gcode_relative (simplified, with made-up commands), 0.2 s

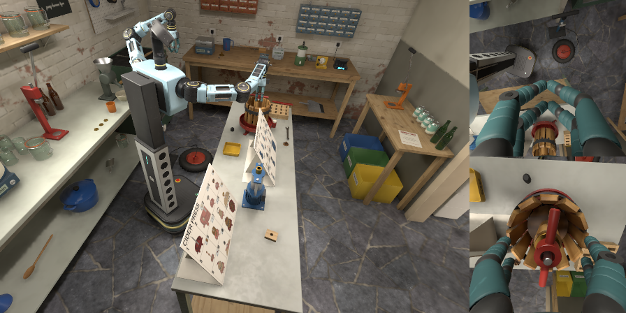R 568 -359 265, 0 1 -100, 84 55 0, 109, tips 19 -63 132, 19 63 131, -19 63 132, -19 -63 131. L 363 261 458, 0 0 -100, 94 34 0, 0, tips 19 5 130, 19 -8 130, -19 -6 130, -19 7 131. Base. Camera -740 -1152 1022, 61 45 -66, 63 -77 6

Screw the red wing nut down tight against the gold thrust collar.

T1 G91 G1 X0.0 Y0.0 Z0.0 A0.0 B0.0 C0.0 S111.7
T1 M100 (thumb) 0.0 -1.4 -0.5
T1 M100 (index) 0.0 1.2 0.0
